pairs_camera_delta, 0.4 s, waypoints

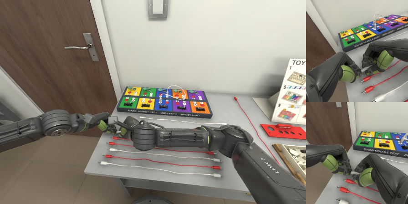R -148 136 525, -63 55 55, 10 -65 76, 2, tips 15 35 123, 16 60 125, 6 44 69, -10 41 61, -22 40 55. L -179 131 529, 41 72 56, -17 66 -73, 0, tips 15 -40 124, 18 -50 125, 6 -44 68, -10 -41 61, -21 -40 55. Base. Head 6 42. Camera 466, 0 -74 -67

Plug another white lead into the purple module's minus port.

R: position x=+0 y=+1 z=+0 rotation rx=-0.1 ry=+0.0 rz=-0.1 grip=-2 thumb thumb_x=+0 thumb_y=+1 thumb_z=+0 index index_x=+0 index_y=-2 index_z=+0 middle middle_x=+0 middle_y=+0 middle_z=+0 ring ring_x=+0 ring_y=+0 ring_z=+0 little little_x=+1 little_y=-1 little_z=+0 | L: position x=+0 y=+2 z=+2 rotation rx=-0.1 ry=+0.0 rz=+0.0 grip=+1 thumb thumb_x=+1 thumb_y=-6 thumb_z=-1 index index_x=+0 index_y=+6 index_z=-2 middle middle_x=+0 middle_y=+0 middle_z=+1 ring ring_x=+0 ring_y=+0 ring_z=+0 little little_x=+0 little_y=+0 little_z=+0 | base forward=+0 left=+0 turn_left=+0.0
